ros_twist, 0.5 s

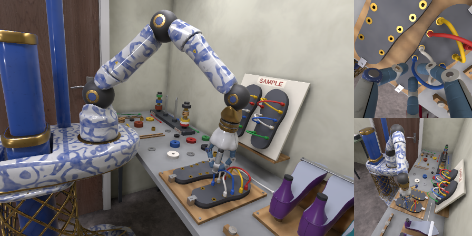R 380 -336 107, -1 12 -99, 16 -98 -12, 18, tips 0 -18 147, 14 8 147, -15 9 147. Base. Camera -59 -765 451, 50 82 -29, 86 -49 9

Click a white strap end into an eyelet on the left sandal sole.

twist: {linear: {x: 0.015, y: -0.022, z: 0.103}, angular: {x: 0.24, y: -0.49, z: 0.88}}
gripper: {position: 0.021}
thumb: {thumb_x: 0.000, thumb_y: 0.000, thumb_z: 0.000}
index: {index_x: 0.000, index_y: 0.000, index_z: 0.000}
middle: {middle_x: 0.001, middle_y: 0.000, middle_z: -0.001}
cmd_vel: {linear: {x: 0.000, y: 0.000}, angular: {z: 0.000}}
